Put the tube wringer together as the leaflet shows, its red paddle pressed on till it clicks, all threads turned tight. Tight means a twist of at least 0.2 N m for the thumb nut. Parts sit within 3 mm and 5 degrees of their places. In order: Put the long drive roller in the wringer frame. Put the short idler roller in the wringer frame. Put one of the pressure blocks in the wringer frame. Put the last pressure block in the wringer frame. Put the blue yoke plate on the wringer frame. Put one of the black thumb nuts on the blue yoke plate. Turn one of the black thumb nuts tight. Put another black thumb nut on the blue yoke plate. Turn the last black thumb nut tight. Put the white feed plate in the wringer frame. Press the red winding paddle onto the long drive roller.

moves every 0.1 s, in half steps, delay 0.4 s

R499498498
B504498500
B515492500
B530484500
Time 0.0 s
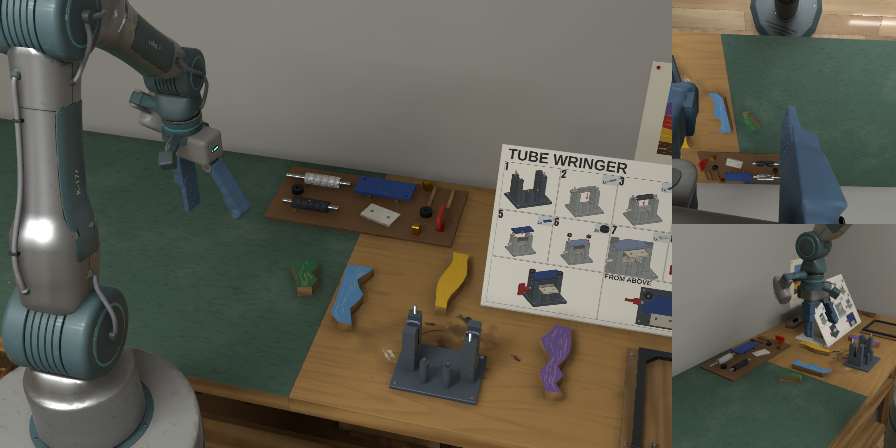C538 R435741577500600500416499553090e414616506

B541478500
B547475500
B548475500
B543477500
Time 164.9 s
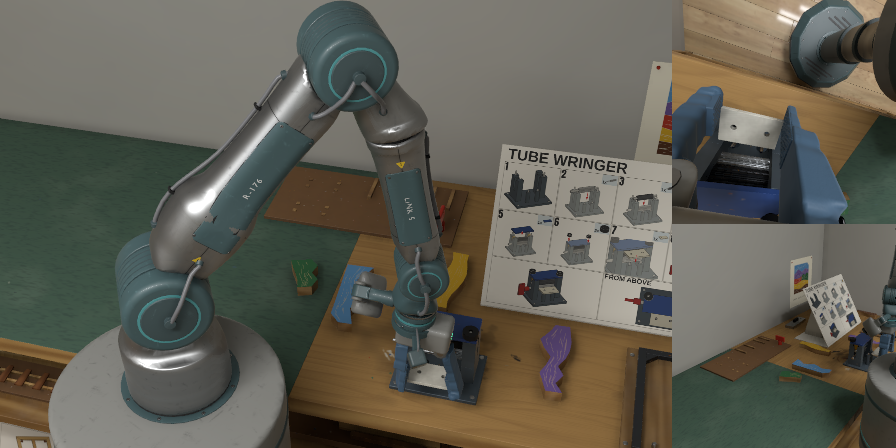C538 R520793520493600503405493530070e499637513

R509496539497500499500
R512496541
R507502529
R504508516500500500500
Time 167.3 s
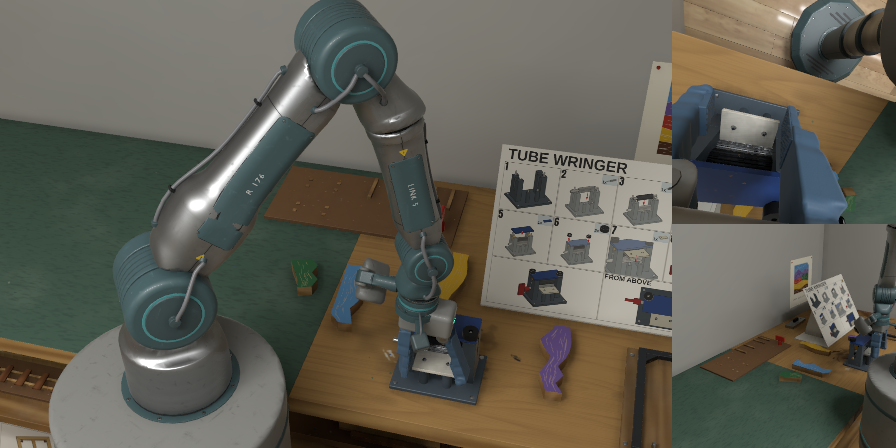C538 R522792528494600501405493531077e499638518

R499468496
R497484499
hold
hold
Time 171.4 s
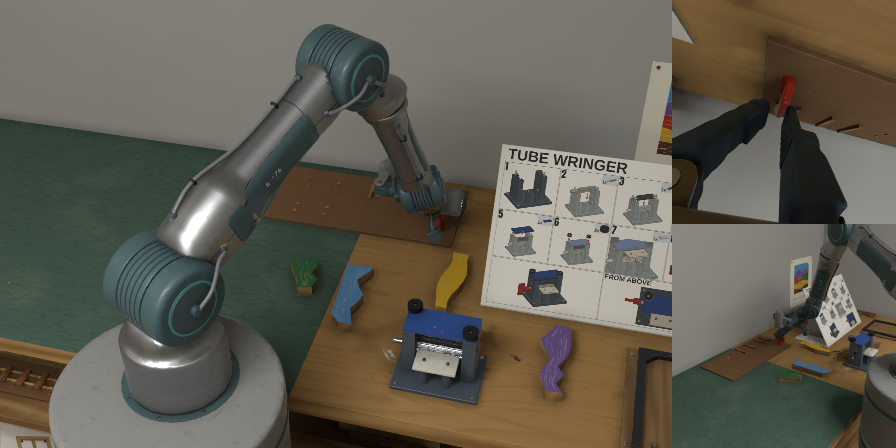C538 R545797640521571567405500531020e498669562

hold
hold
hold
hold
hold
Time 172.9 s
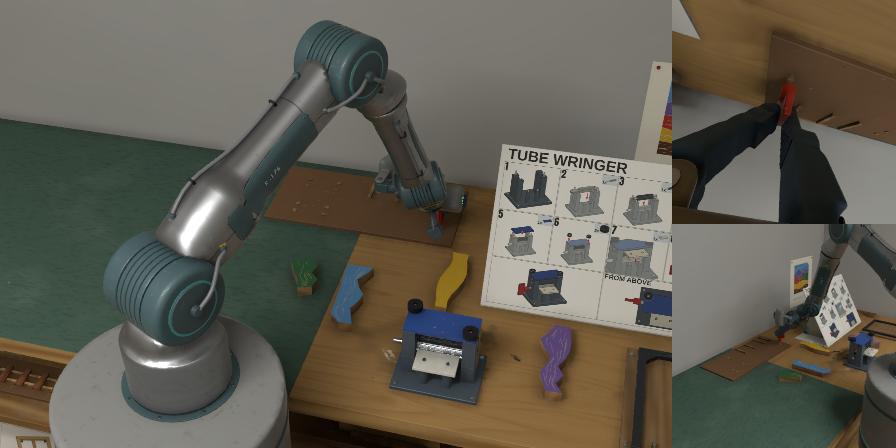C538 R546793640522571567405500530007e497665561

R465512439470472503500
R465514433466470503500
R461516425462466499500
R459516417458462497500
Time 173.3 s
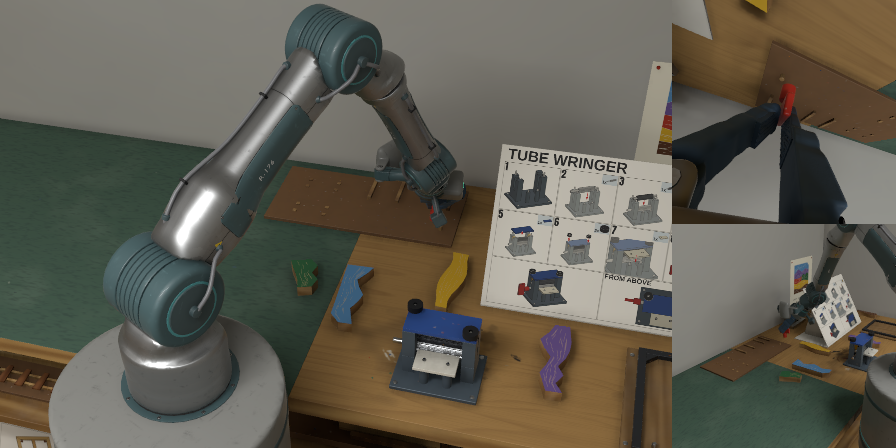C538 R541787632511580559401501517007e495657555

R453516408454458492500
R453518400451454489500
R453516394450452484500
R453516394450450479500
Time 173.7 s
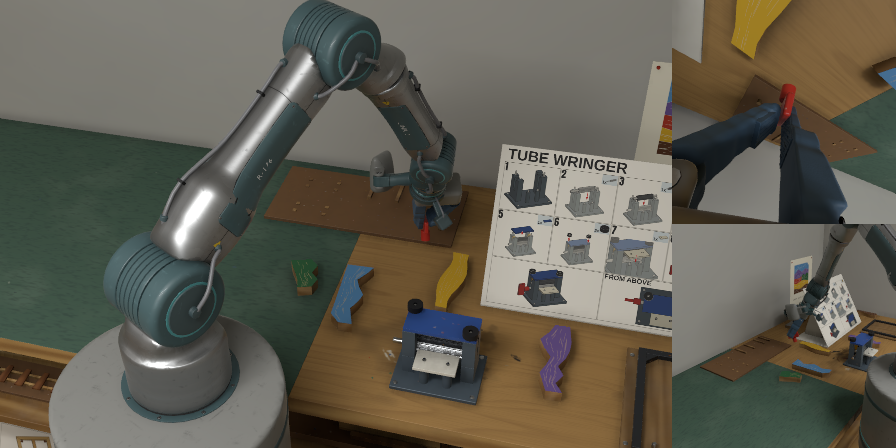C538 R535789620498591542400501495007e494653553

R457512397452452475500
R461510404456454472500
R465510415462458470500
R469508423468460470500
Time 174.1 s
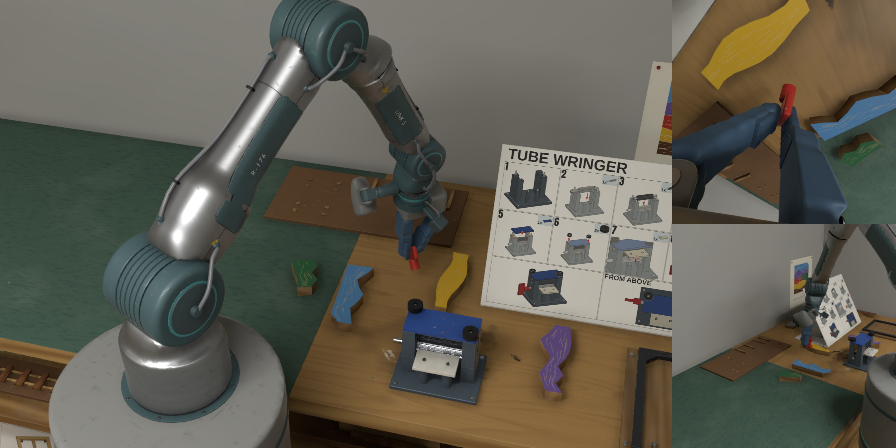C538 R525793600497599511407501463007e489650554

R471506428472462472500
R471506431475462471500
R469506432478462467500
R468506432479462464500
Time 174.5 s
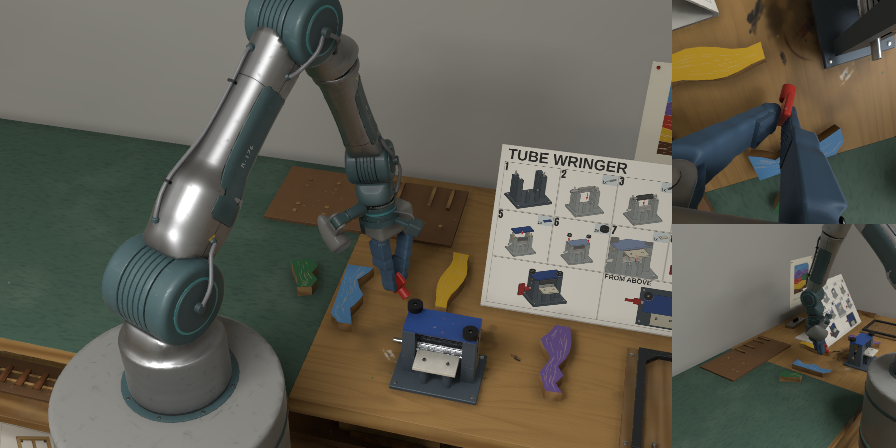C538 R517795581516597484425501434007e481647558

R468506437483462466500
R471508445487466471500
R480508461493476479500
R489506476495486487500
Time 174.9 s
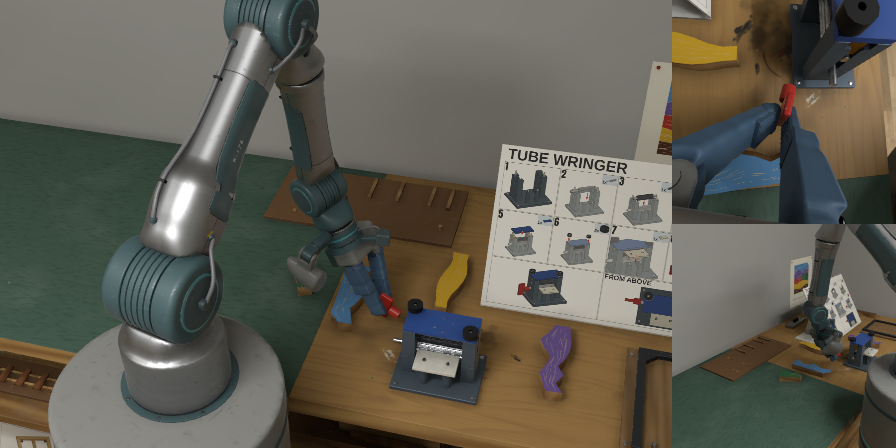C538 R511797568538589475443501417007e473648564

R494504487
hold
hold
hold
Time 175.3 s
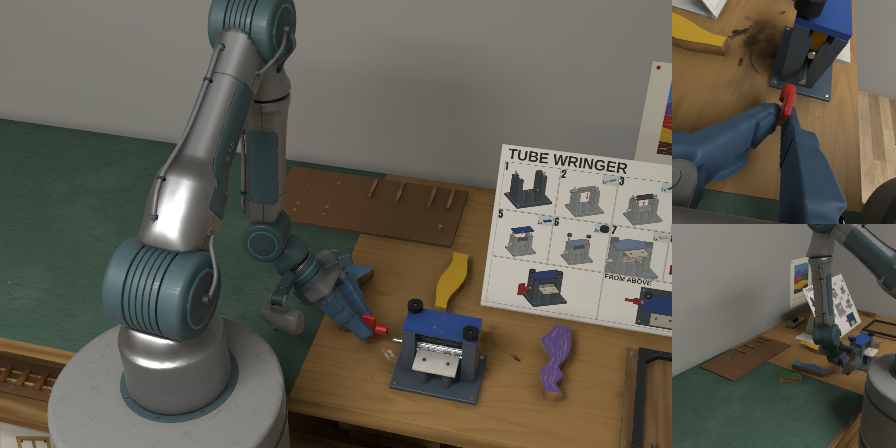C538 R505799554564574479468501405007e466656574

hold
hold
R501498498
hold
R501498498
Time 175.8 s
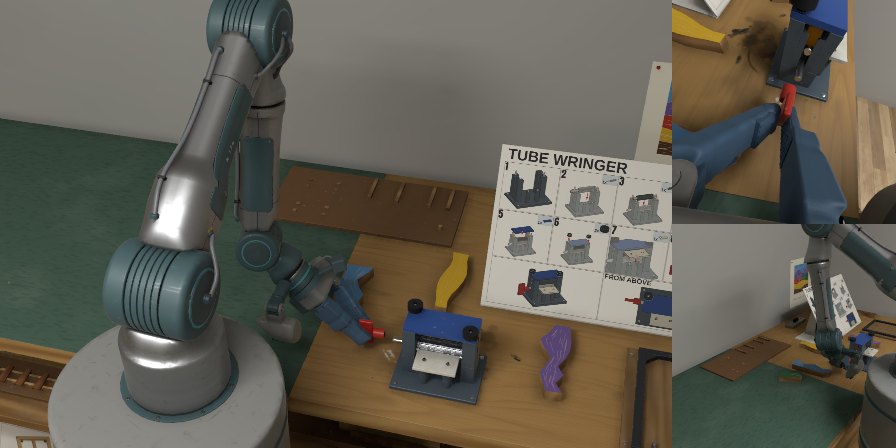C538 R504799552566572479470500405006e465658576

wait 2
R505498490
R511500482499500502500
R516500478
R516500485499500502500
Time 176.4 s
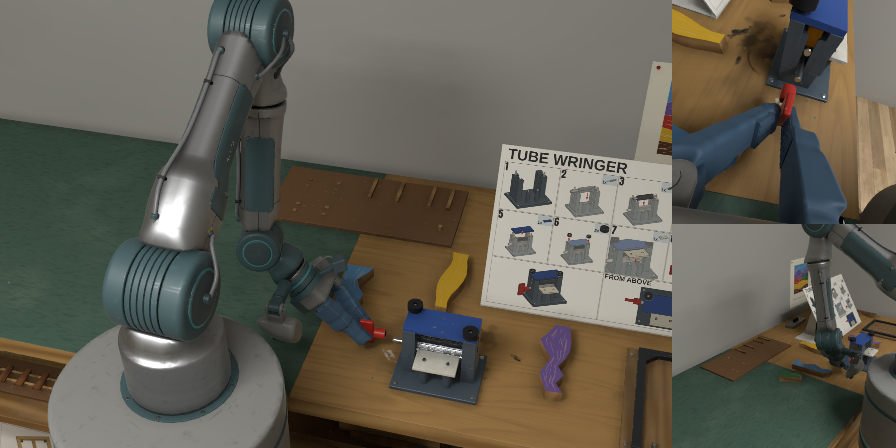C538 R505799552566572479470500405006e465658576

R514498490
R510498493
R509498495
hold
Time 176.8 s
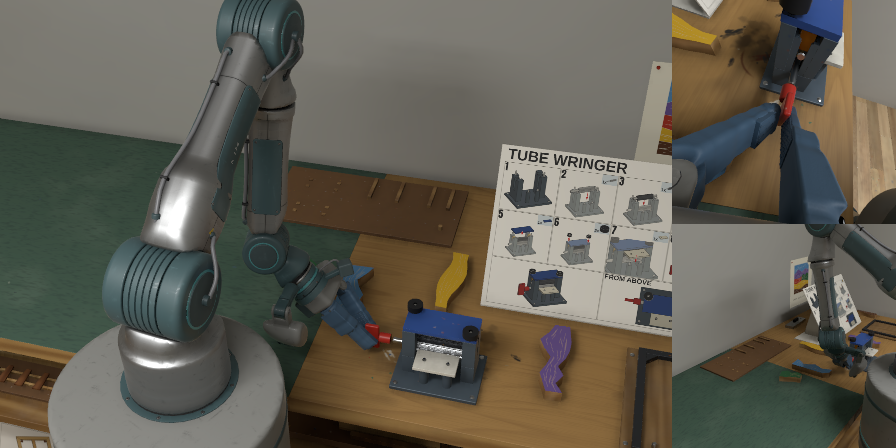C538 R507800549565573479470499405006e469658575

hold
hold
R505498496
R511498495
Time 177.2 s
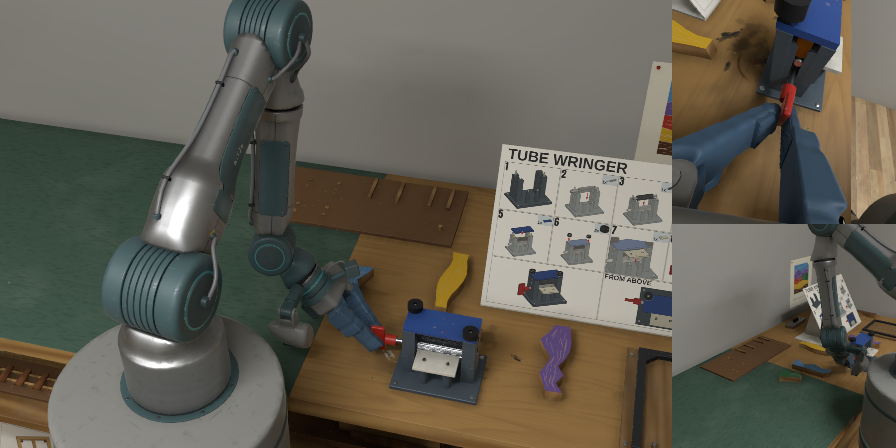C538 R509799549565573479470498405007e472658573

R514498492
R515498493
R511500495
hold
R505500496
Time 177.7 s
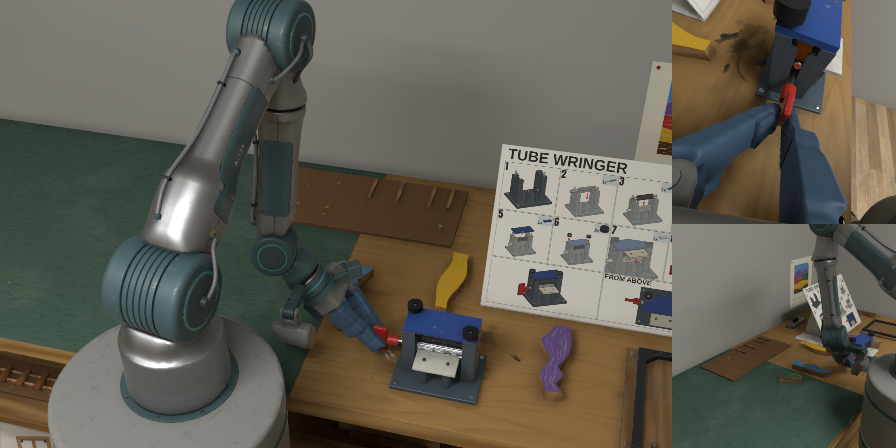C538 R510800548565573478470498405007e473658572

R501500498
R498500499
R494500500
hold
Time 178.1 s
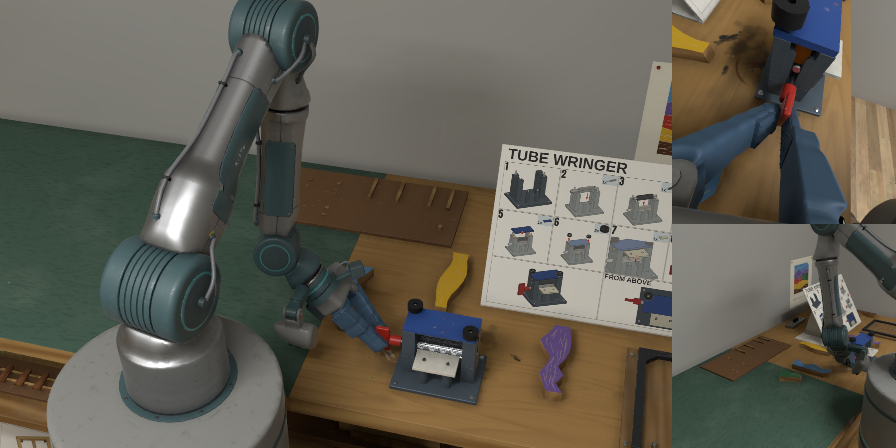C538 R511799548565573478470498405007e474658572

hold
hold
R499500498
R501500498500500500523
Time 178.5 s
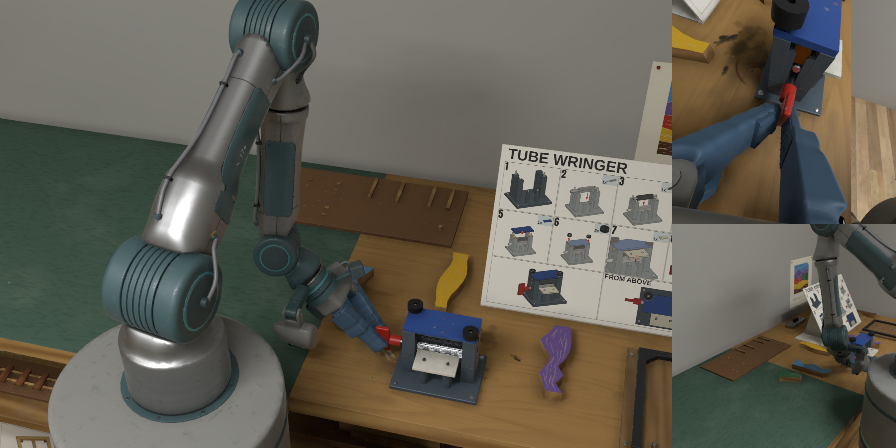C538 R511799548565573478470499405007e474658572

hold
hold
hold
hold
R499498496
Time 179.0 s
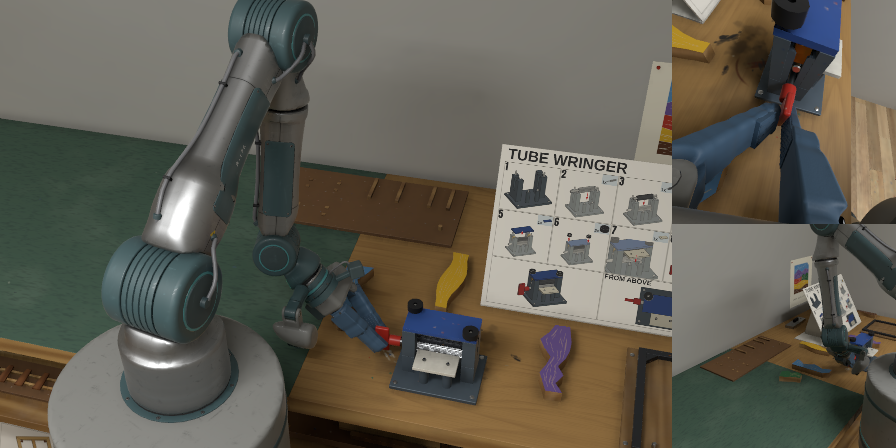C538 R511799548565573478470498405008e474658572

R496496495
R489488499
R480478504
R469466507
R461456510500500500540
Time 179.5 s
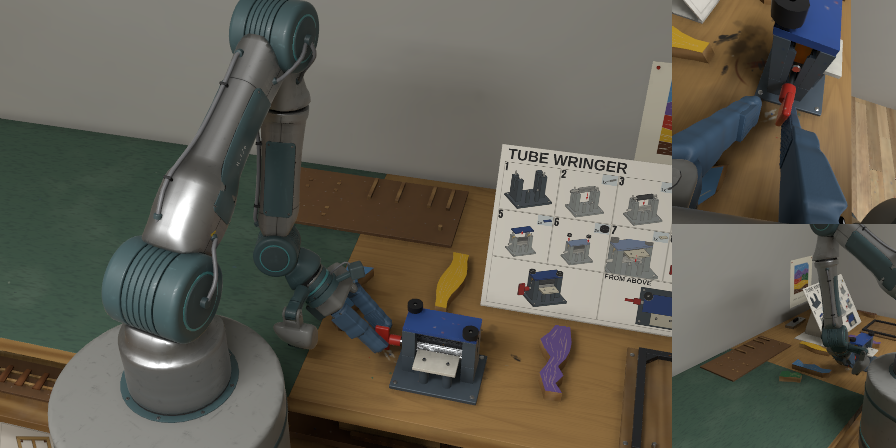C538 R511800548565573478470498405030e474658572

R459454510500500500540
R465460508500500500540
R475472506500500500540
R485482505500500500520
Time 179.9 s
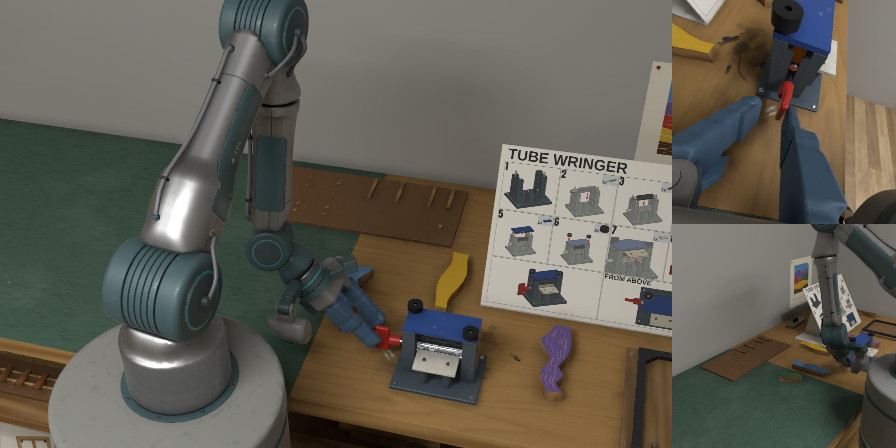C538 R507796549565573478470499405030e469654572

R494490500
hold
hold
hold
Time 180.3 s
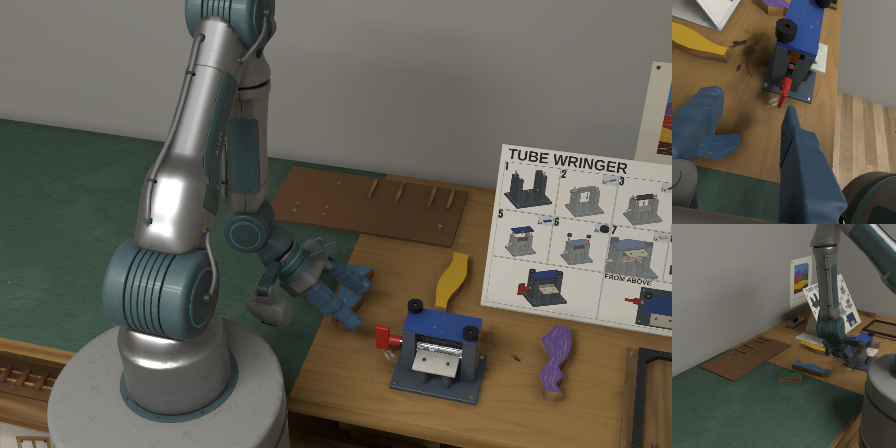C538 R500788551565573479470499404070e459646568

hold
hold
hold
hold
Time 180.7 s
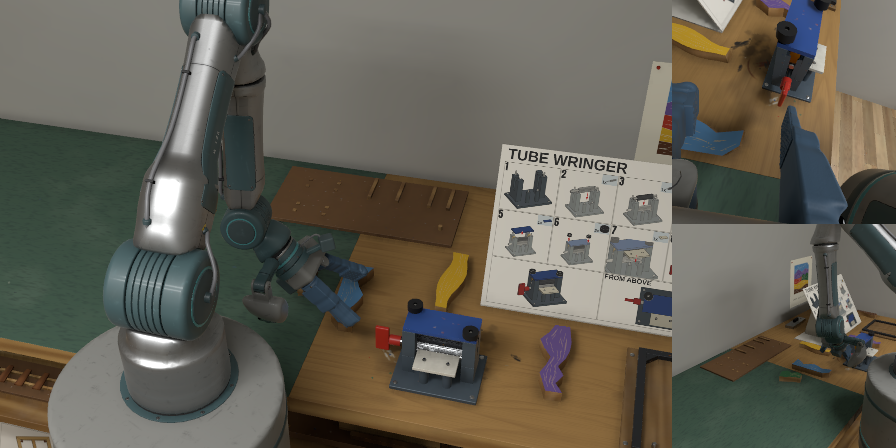C538 R499787551565573479470499405090e458645568

hold
hold
hold
hold
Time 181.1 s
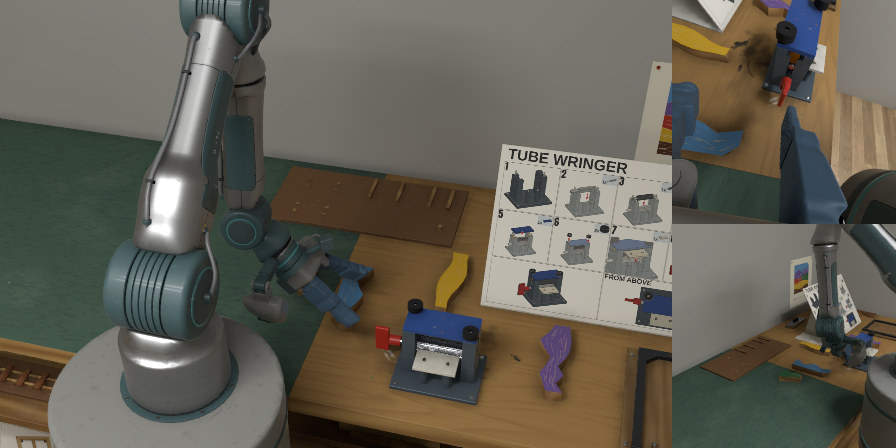C538 R499787551565573479470499405090e458645568

hold
hold
hold
hold
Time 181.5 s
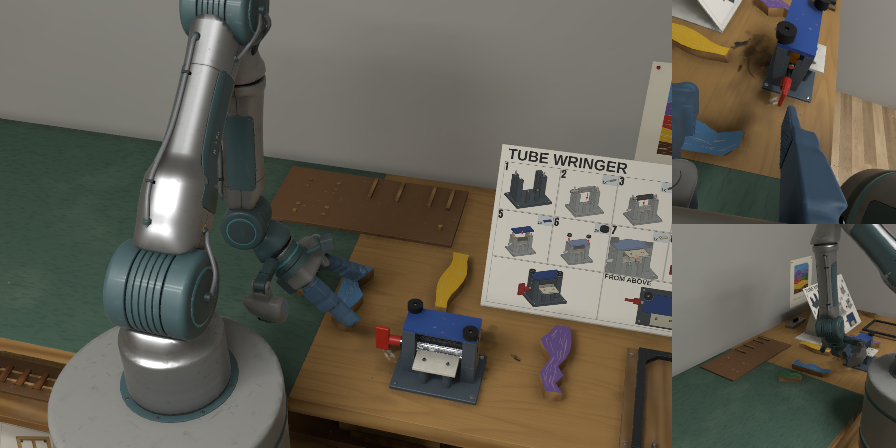C538 R499787551565573479470499405090e458645568

done
